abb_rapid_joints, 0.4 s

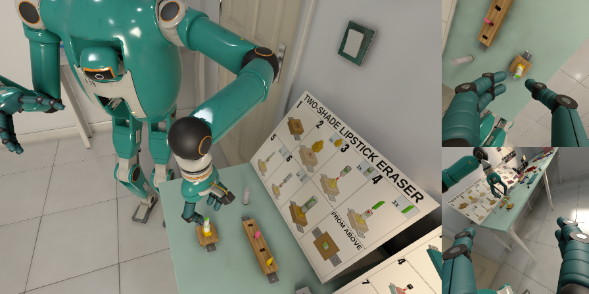R joints 21 13 3 132 69 -84 84, 391 -47 214, 33 89 -32, 80 -44 -41, 126, tips 0 -75 146, 12 74 147, -12 74 147. L joints 64 73 -50 85 -99 95 -6, 490 428 123, -7 10 -99, 85 -51 -11, 30, tips 0 24 146, 12 -22 147, -12 -23 147. Torso joints 470. Base. Camera 794 500 615, -73 -11 -68, -18 98 4
T_ROB_R: MoveAbsJ [21.1,12.6,2.7,132.3,68.7,-83.5,84.5], vmax, fine, tool0;
T_ROB_R: g_MoveTo 126.1;
T_ROB_R: Set_thumb [0.0,-74.9,145.6];
T_ROB_R: Set_index [11.5,73.6,146.7];
T_ROB_R: Set_middle [-11.5,73.6,146.7];
T_ROB_L: MoveAbsJ [64.0,72.8,-49.6,84.6,-98.9,95.0,-6.5], vmax, fine, tool0;
T_ROB_L: g_MoveTo 29.5;
T_ROB_L: Set_thumb [0.0,24.2,145.8];
T_ROB_L: Set_index [11.5,-22.2,147.0];
T_ROB_L: Set_middle [-11.5,-22.5,146.5];
Set_torso [470.2];
Set_base [0.0,0.0,0.0];

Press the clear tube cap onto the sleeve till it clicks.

T_ROB_L: MoveAbsJ [58.4,81.9,-50.5,105.2,-109.0,91.9,9.6], vmax, fine, tool0;
T_ROB_L: g_MoveTo 31.8;
T_ROB_L: Set_thumb [0.0,25.6,145.8];
T_ROB_L: Set_index [11.5,-23.5,147.0];
T_ROB_L: Set_middle [-11.5,-24.0,146.5];
